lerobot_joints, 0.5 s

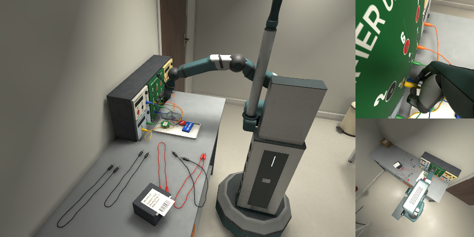R joints -98 54 56 51 124, -58 739 115, -57 51 -65, 69 -13 -71, 2, tips 18 35 106, 18 58 107, 7 45 63. Torso joints 620. Base. Camera -1168 298 857, 78 22 -58, 27 -96 0
{"j1.pos": -97.6, "j2.pos": 54.0, "j3.pos": 55.9, "j4.pos": 51.0, "j5.pos": 123.8, "grip.pos": 2, "thumb_x.pos": 17.5, "thumb_y.pos": 34.6, "thumb_z.pos": 106.1, "index_x.pos": 18.4, "index_y.pos": 57.6, "index_z.pos": 107.3, "middle_x.pos": 6.7, "middle_y.pos": 45.2, "middle_z.pos": 62.5, "t1.pos": 619.9, "forward.pos": 0.0, "left.pos": 0.0, "turn_left.pos": 0.0}

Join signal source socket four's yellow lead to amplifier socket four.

{"j1.pos": -97.5, "j2.pos": 55.3, "j3.pos": 53.7, "j4.pos": 51.9, "j5.pos": 123.7, "grip.pos": 0, "thumb_x.pos": 20.0, "thumb_y.pos": 51.0, "thumb_z.pos": 97.7, "index_x.pos": 21.5, "index_y.pos": 43.2, "index_z.pos": 98.9, "middle_x.pos": 6.7, "middle_y.pos": 44.5, "middle_z.pos": 63.1, "t1.pos": 619.9, "forward.pos": 0.0, "left.pos": 0.0, "turn_left.pos": 0.0}
